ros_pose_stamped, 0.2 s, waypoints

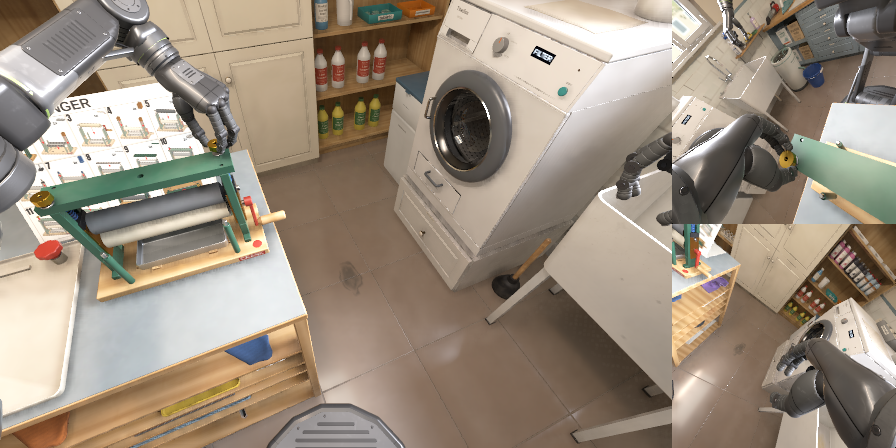R 337 -397 1162, 0 0 -100, 94 34 0, 33, tips 15 23 125, 24 70 126, 6 71 126, -10 40 66, -21 39 60. L 551 226 1098, -1 -2 -100, 32 95 -2, 23, tips 15 -26 125, 24 -63 125, 6 -64 125, -10 -43 56, -22 -42 51. Base. Head 0 50. Camera 73 -1 1439, 64 0 -77, 0 -100 0
right_pose: {position: {x: 0.3366, y: -0.3974, z: 1.1617}, orientation: {x: -0.573, y: -0.820, z: 0.000, w: 0.001}}
right_gripper: {position: 0.0327}
right_thumb: {thumb_x: 0.0151, thumb_y: 0.0229, thumb_z: 0.1247}
right_index: {index_x: 0.0241, index_y: 0.0704, index_z: 0.1256}
right_middle: {middle_x: 0.0063, middle_y: 0.0708, middle_z: 0.1257}
right_ring: {ring_x: -0.0101, ring_y: 0.0403, ring_z: 0.0662}
right_little: {little_x: -0.0212, little_y: 0.0390, little_z: 0.0596}
left_pose: {position: {x: 0.5506, y: 0.2261, z: 1.0982}, orientation: {x: -0.160, y: -0.987, z: 0.009, w: 0.004}}
left_gripper: {position: 0.0225}
left_thumb: {thumb_x: 0.0150, thumb_y: -0.0257, thumb_z: 0.1250}
left_index: {index_x: 0.0239, index_y: -0.0627, index_z: 0.1255}
left_middle: {middle_x: 0.0057, middle_y: -0.0638, middle_z: 0.1254}
left_ring: {ring_x: -0.0099, ring_y: -0.0431, ring_z: 0.0557}
left_little: {little_x: -0.0219, little_y: -0.0418, little_z: 0.0506}
base: {forward: 0.0000, left: 0.0000, turn_left: 0.000}
head: {pan: -0.001, tilt: 0.873}

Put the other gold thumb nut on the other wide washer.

right_pose: {position: {x: 0.3365, y: -0.3975, z: 1.1616}, orientation: {x: -0.573, y: -0.820, z: 0.000, w: 0.001}}
right_gripper: {position: 0.0331}
right_thumb: {thumb_x: 0.0152, thumb_y: 0.0229, thumb_z: 0.1247}
right_ring: {ring_x: -0.0102, ring_y: 0.0403, ring_z: 0.0659}
right_little: {little_x: -0.0214, little_y: 0.0394, little_z: 0.0591}
left_pose: {position: {x: 0.5510, y: 0.2262, z: 1.0983}, orientation: {x: -0.158, y: -0.987, z: 0.006, w: 0.003}}
left_gripper: {position: 0.0245}
left_thumb: {thumb_x: 0.0150, thumb_y: -0.0260, thumb_z: 0.1249}
left_index: {index_x: 0.0239, index_y: -0.0657, index_z: 0.1255}
left_middle: {middle_x: 0.0057, middle_y: -0.0668, middle_z: 0.1254}
left_ring: {ring_x: -0.0100, ring_y: -0.0425, ring_z: 0.0560}
left_little: {little_x: -0.0215, little_y: -0.0419, little_z: 0.0505}
